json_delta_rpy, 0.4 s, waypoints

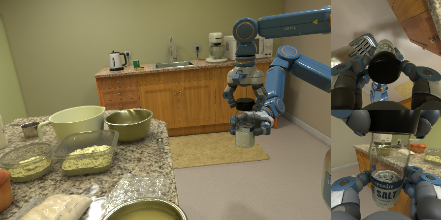R 507 56 1010, 58 82 -5, 82 -58 0, 53, tips 0 -36 115, 15 39 117, -16 39 117. L 515 59 1101, 0 0 -100, 91 -41 0, 52, tips 0 37 116, 16 -38 118, -16 -37 118. Camera 651 841 1338, 14 -94 -30, -99 -12 -8

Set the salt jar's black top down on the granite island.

{"right": {"position": {"x": -0.3, "y": -0.2, "z": 0.4}, "grip": 0.33, "thumb": {"thumb_x": 0.0, "thumb_y": 22.3, "thumb_z": -8.8}, "index": {"index_x": 0.5, "index_y": -21.7, "index_z": -6.6}, "middle": {"middle_x": 0.6, "middle_y": -21.6, "middle_z": -6.6}}, "left": {"position": {"x": 0.6, "y": 0.4, "z": 3.7}, "rotation": {"roll": 0.5, "pitch": -2.4, "yaw": -4.2}, "grip": 0.68, "thumb": {"thumb_x": 0.0, "thumb_y": 14.0, "thumb_z": 0.0}, "index": {"index_x": -1.1, "index_y": -11.9, "index_z": 0.0}, "middle": {"middle_x": 1.1, "middle_y": -12.9, "middle_z": 0.0}}}
